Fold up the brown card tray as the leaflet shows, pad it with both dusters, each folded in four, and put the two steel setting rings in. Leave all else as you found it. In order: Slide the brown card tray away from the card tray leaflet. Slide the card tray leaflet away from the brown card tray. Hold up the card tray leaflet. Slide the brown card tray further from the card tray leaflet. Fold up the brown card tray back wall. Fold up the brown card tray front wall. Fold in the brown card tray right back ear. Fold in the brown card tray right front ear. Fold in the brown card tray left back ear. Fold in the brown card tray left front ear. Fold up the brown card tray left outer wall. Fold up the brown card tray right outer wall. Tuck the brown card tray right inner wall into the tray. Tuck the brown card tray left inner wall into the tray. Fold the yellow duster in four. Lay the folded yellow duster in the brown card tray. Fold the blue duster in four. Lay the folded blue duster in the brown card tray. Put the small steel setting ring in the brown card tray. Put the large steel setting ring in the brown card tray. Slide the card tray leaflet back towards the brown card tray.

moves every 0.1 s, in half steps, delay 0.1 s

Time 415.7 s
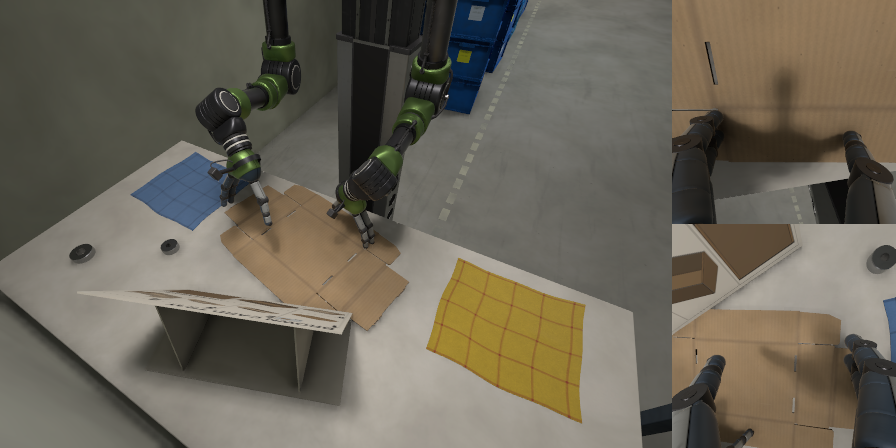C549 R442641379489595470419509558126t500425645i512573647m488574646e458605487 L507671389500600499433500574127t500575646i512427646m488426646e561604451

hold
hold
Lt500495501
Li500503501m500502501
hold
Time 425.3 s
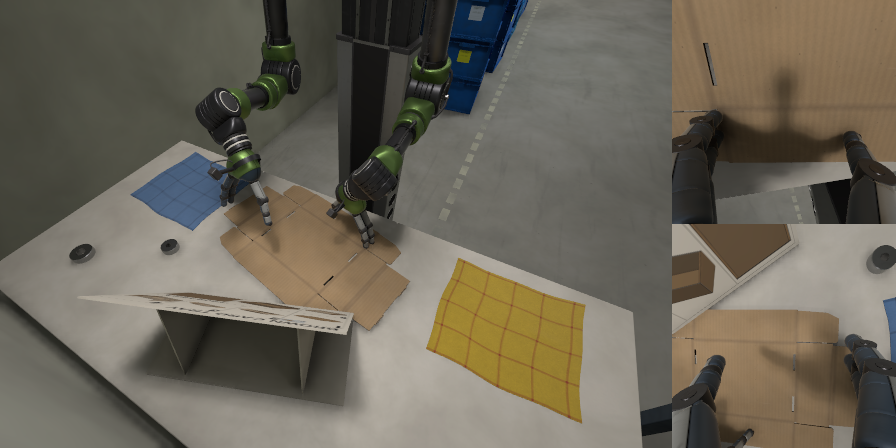C549 R442641379489595470419509558126t500425645i512573647m488574646e458605487 L507671389500600499433500574127t500575646i512426646m488426647e561604451

Li500503502
hold
hold
Li500503501
hold
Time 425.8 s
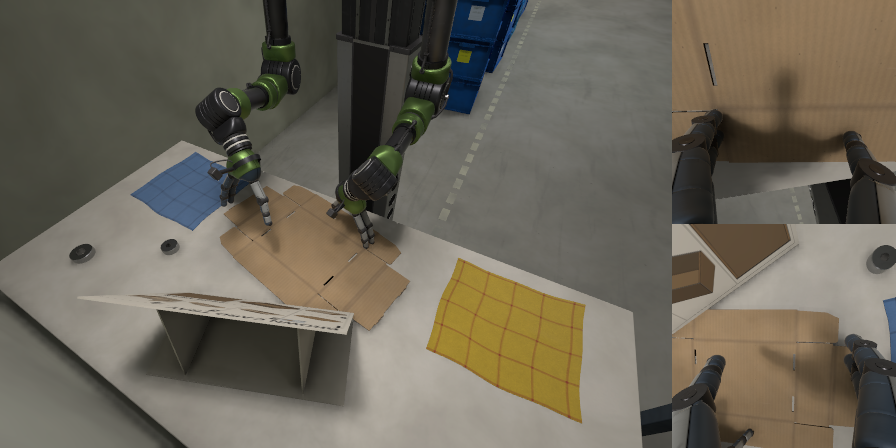C549 R442641379489595470419509558126t500425645i512573647m488574646e458605487 L507671389500600499433501574127t500575646i512426647m488426647e561604451

Lm500504501
hold
hold
Lm500503501
hold
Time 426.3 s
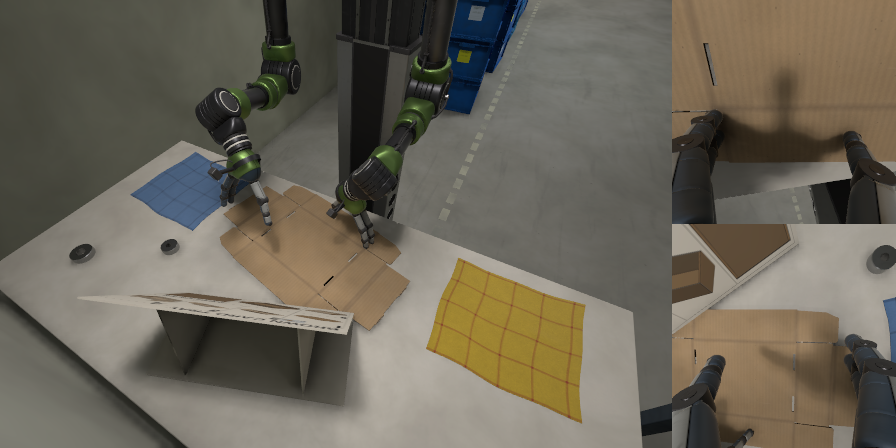C549 R442641379489595470419509558126t500425645i512573647m488574646e458605487 L507671389500600499433501574127t500575646i512426647m488427647e561604451

hold
hold
hold
Lm500502501
hold
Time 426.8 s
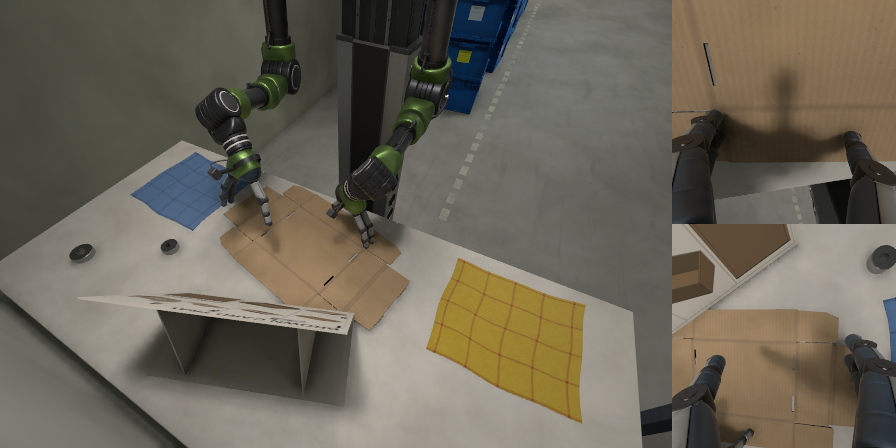C549 R442641379489595470419509558126t500425645i512573647m488574646e458605487 L507671389500600499433501574127t500575646i512426647m488427647e561604451

hold
Li500503501
hold
hold
hold
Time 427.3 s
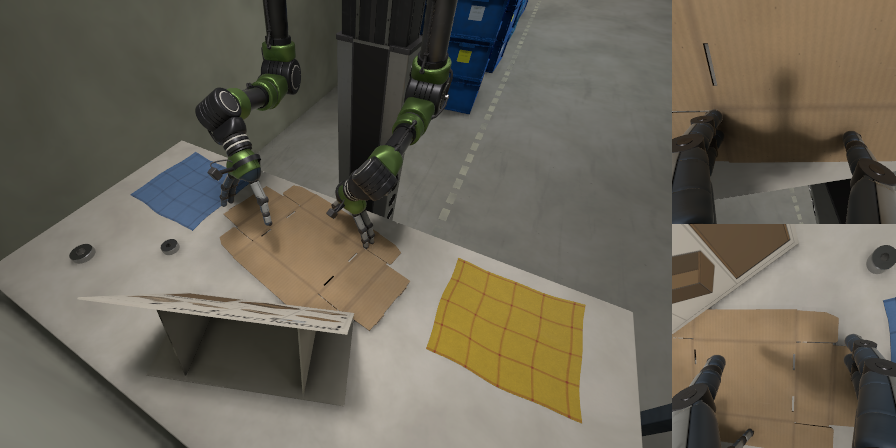C549 R442641379489595470419509558126t500425645i512573647m488574646e458605487 L507671389500600499433500574127t500575646i512426647m488426647e561604451

hold
hold
hold
hold
hold
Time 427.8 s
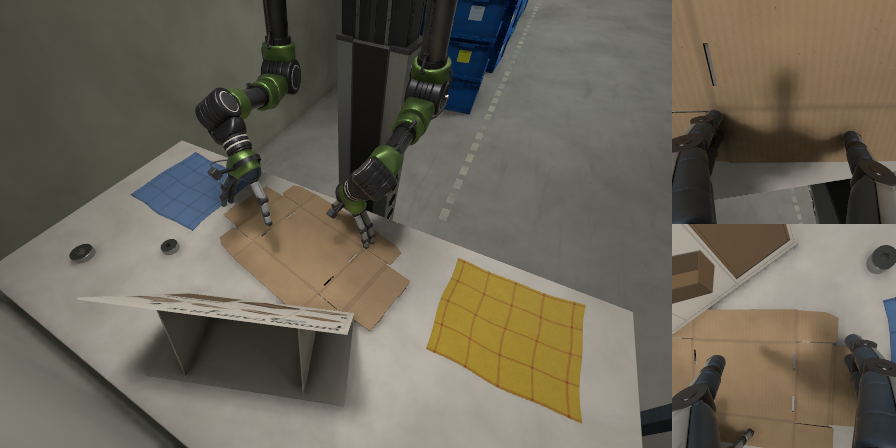C549 R442641379489595470419509558126t500425645i512573647m488574646e458605487 L507671389500600499433500574127t500575646i512426647m488426647e561604451

hold
hold
Lt500496501
hold
hold
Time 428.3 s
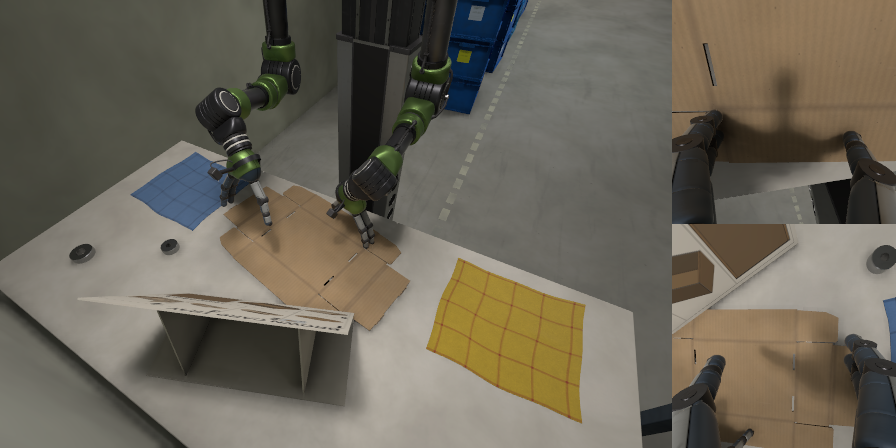C549 R442641379489595470419509558126t500425645i512573647m488574646e458605487 L507671389500600499433500574127t500575645i512426647m488426646e561604451

hold
hold
Li500502501
Lt500495502
hold
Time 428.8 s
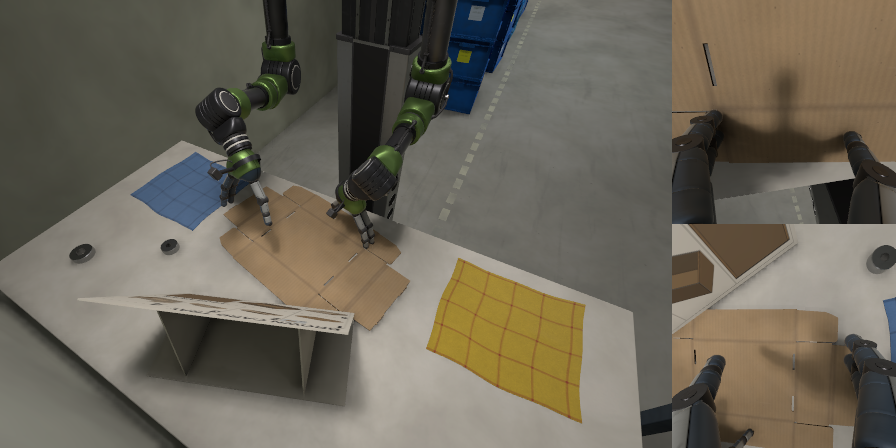C549 R442641379489595470419509558126t500425645i512573647m488574646e458605487 L507671389500600499433501574127t500575645i512426647m488426646e561604451

hold
Li500503501
Lt500496503
hold
hold
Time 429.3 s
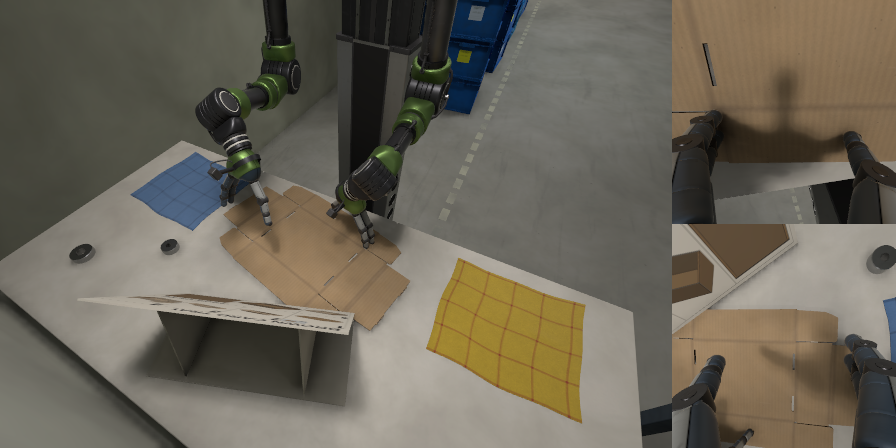C549 R442641379489595470419509558126t500425645i512573647m488574646e458605487 L507671389500600499433501574127t500575646i512426647m488426647e561604451

Lt500495502
hold
hold
hold
Lt500495501
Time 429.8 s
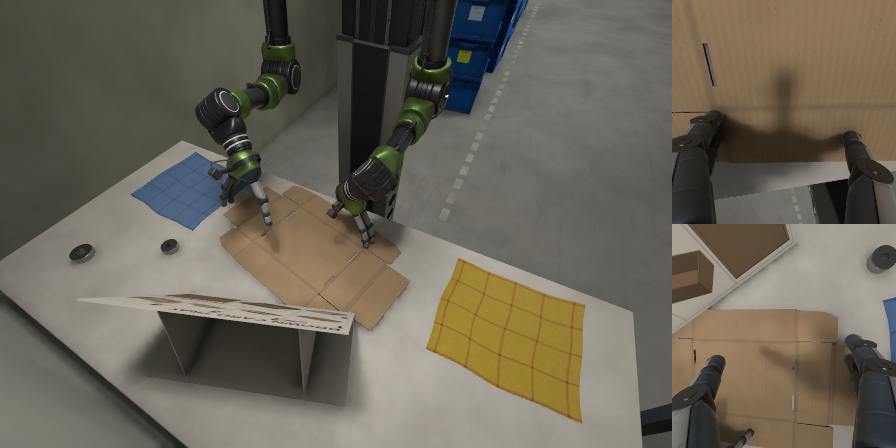C549 R442641379489595470419509558126t500425645i512573647m488574646e458605487 L507671389500600499433500574127t500575646i512426647m488426646e561604451

hold
hold
hold
hold
Lt500496502
hold
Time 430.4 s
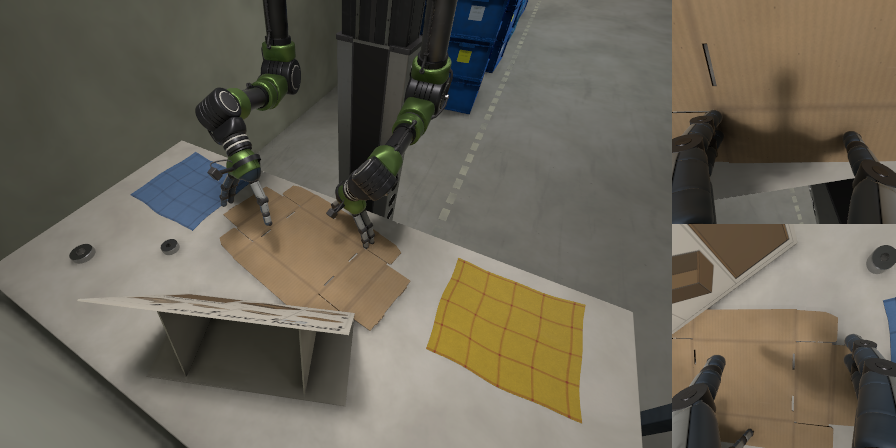C549 R442641379489595470419509558126t500425645i512573647m488574646e458605487 L507671389500600499433501574127t500575645i512426646m488426646e561604451

hold
hold
hold
Lm500503501
Lt500495502
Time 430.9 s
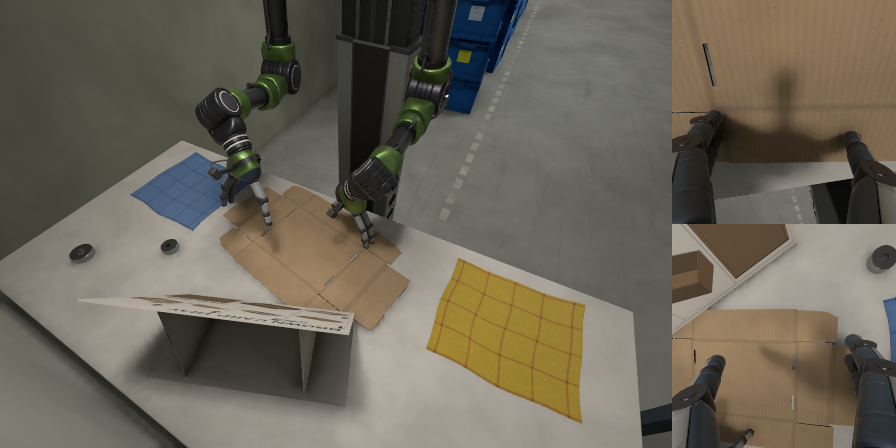C549 R442641379489595470419509558126t500425645i512573647m488574646e458605487 L507671389500600499433501574127t500575645i512426646m488426646e561604451

hold
hold
hold
Lm500503502
hold
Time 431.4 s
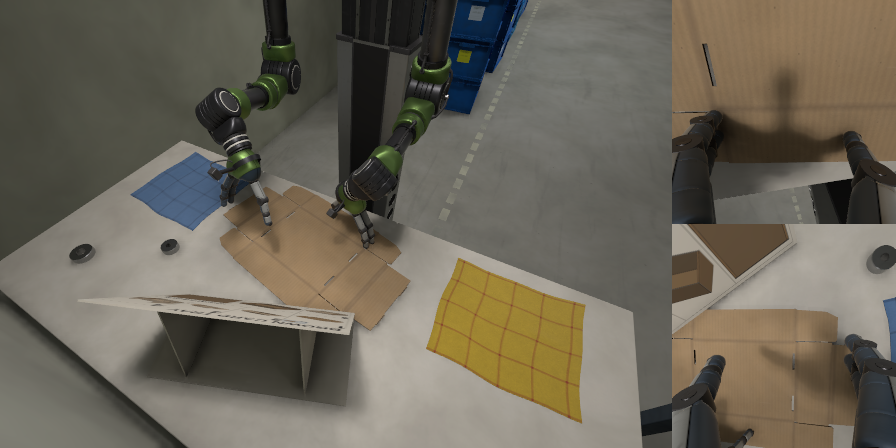C549 R442641379489595470419509558126t500425645i512573647m488574646e458605487 L507671389500600499433501574127t500575645i512426646m488426646e561604451

hold
hold
Lm500504501
hold
hold
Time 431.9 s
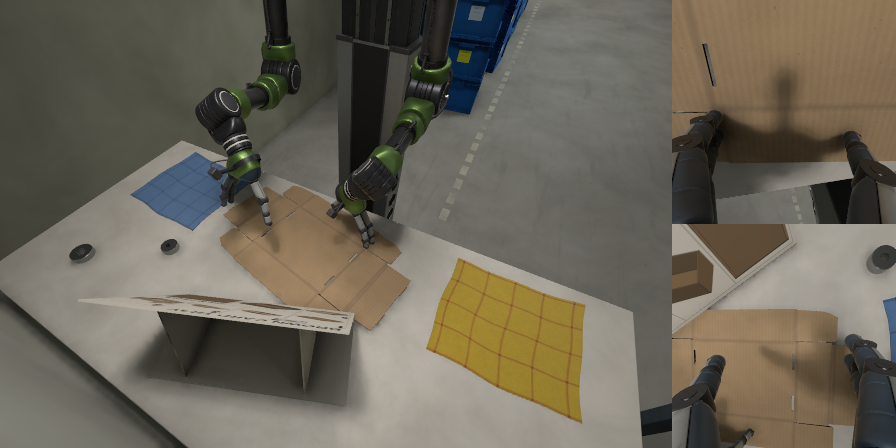C549 R442641379489595470419509558126t500425645i512573647m488574646e458605487 L507671389500600499433501574127t500575645i512426646m488426647e561604451

hold
Lt500495503
hold
hold
hold
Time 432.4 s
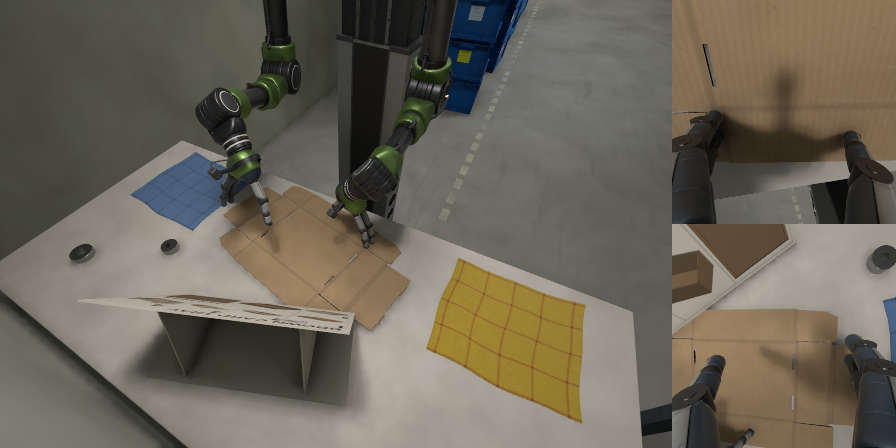C549 R442641379489595470419509558126t500425645i512573647m488574646e458605487 L507671389500600499433500574127t500575646i512426647m488426647e561604451

hold
Lt500496501
hold
hold
hold
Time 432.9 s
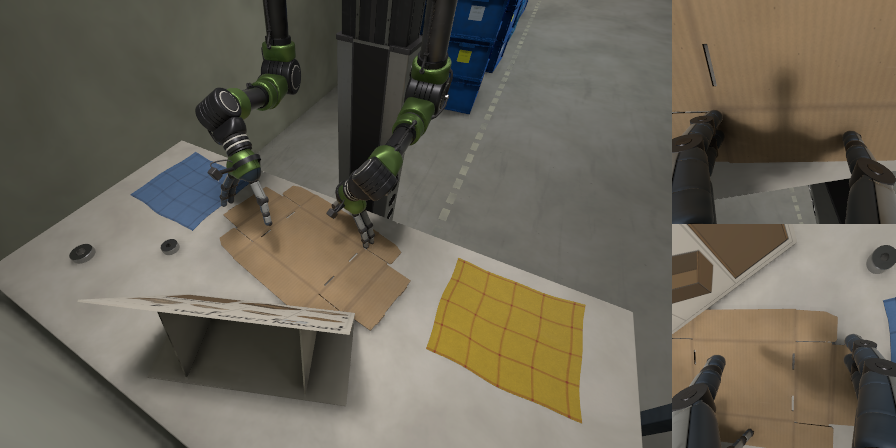C549 R442641379489595470419509558126t500425645i512573647m488574646e458605487 L507671389500600499433500574127t500575646i512426647m488426647e561604451

hold
hold
hold
Lm500503501
hold
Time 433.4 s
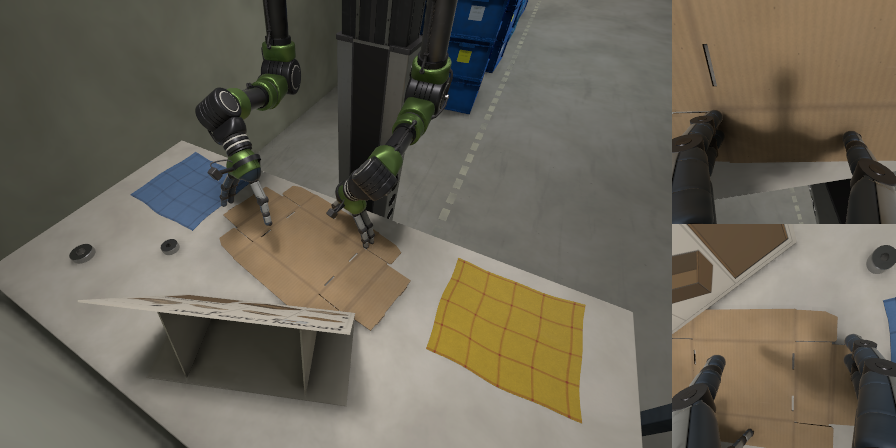C549 R442641379489595470419509558126t500425645i512573647m488574646e458605487 L507671389500600499433501574127t500575646i512426647m488426647e561604451

Li500502502
hold
Lm500502501
Li500503501
hold
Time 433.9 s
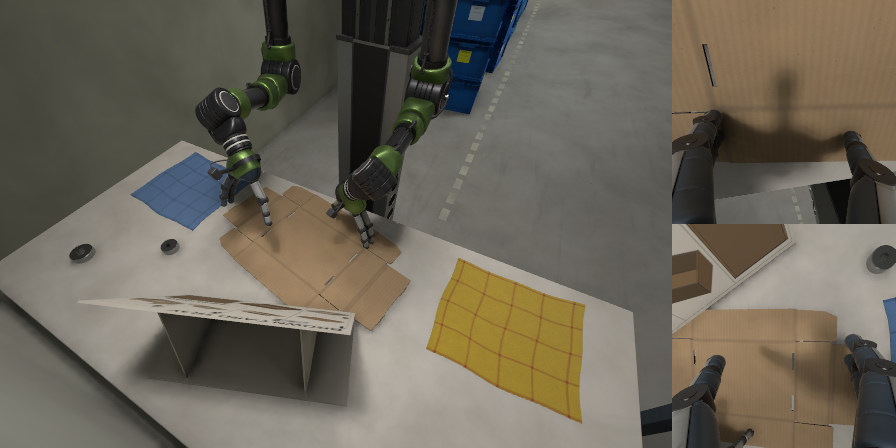C549 R442641379489595470419509558126t500425645i512573647m488574646e458605487 L507671389500600499433501574127t500575646i512425647m488427647e561604451

hold
hold
hold
Li500503501m500501501
hold
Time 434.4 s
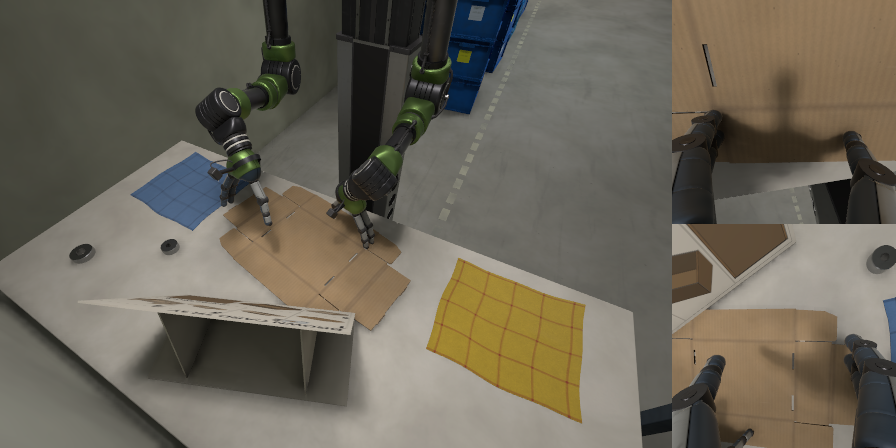C549 R442641379489595470419509558126t500425645i512573647m488574646e458605487 L507671389500600499433501574127t500575646i512425647m488426647e561604451

hold
Li500504501
Li500504500
hold
hold
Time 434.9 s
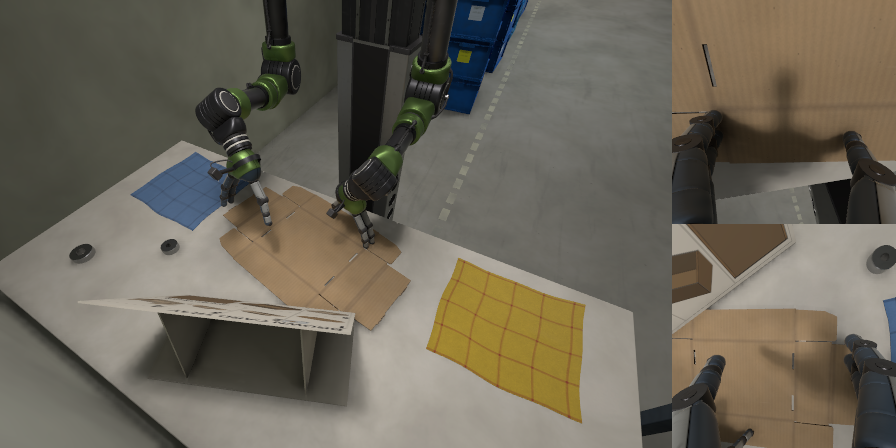C549 R442641379489595470419509558126t500425645i512573647m488574646e458605487 L507671389500600499433500574127t500575645i512427646m488425646e561604451

Li500503501
hold
Li500502501m500504500
hold
Lm500504501
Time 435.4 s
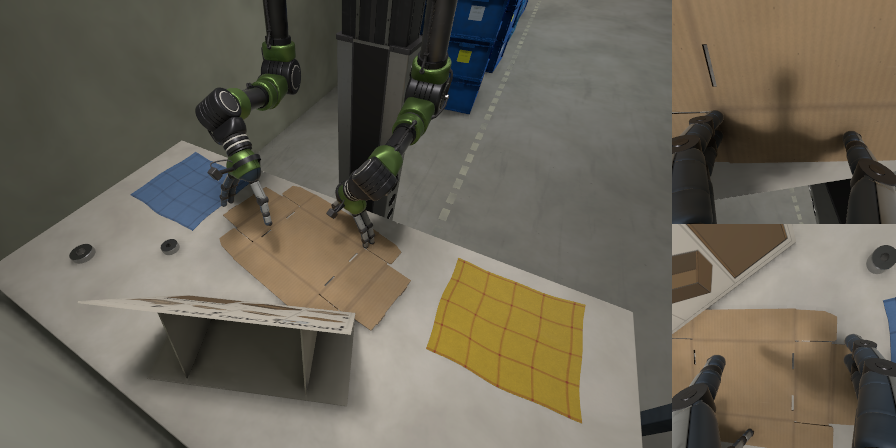C549 R442641379489595470419509558126t500425645i512573647m488574646e458605487 L507671389500600499433500574127t500575645i512427646m488426646e561604451

Li500501501
hold
hold
Li500501501
Lm500502501
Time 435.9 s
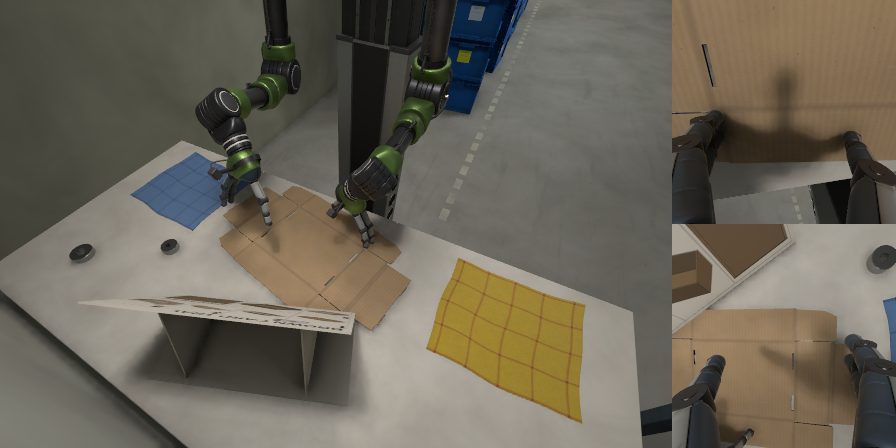C549 R442641379489595470419509558126t500425645i512573647m488574646e458605487 L507671389500600499433500574127t500575646i512427647m488426646e561604451

hold
Li500501501
hold
hold
Li500501501
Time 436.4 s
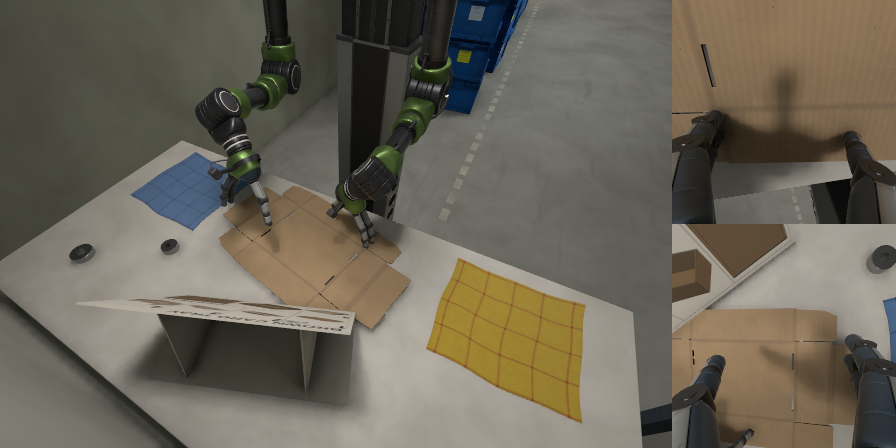C549 R442641379489595470419509558126t500425645i512573647m488574646e458605487 L507671389500600499433501574127t500575646i512426647m488426646e561604451

Lt500496501m500501501
hold
Lm500501501
hold
Lt500496502i500502500
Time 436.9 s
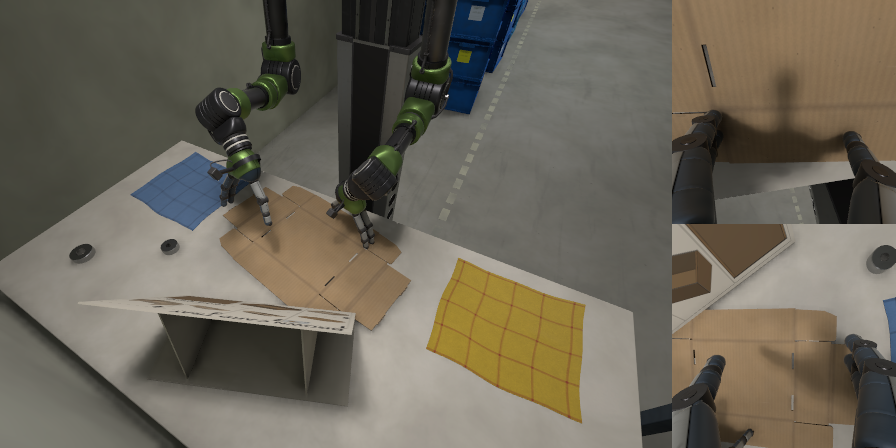C549 R442641379489595470419509558126t500425645i512573647m488574646e458605487 L507671389500600499433501574127t500575645i512425647m488425646e561604451

hold
hold
hold
Li500503501m500503501
hold
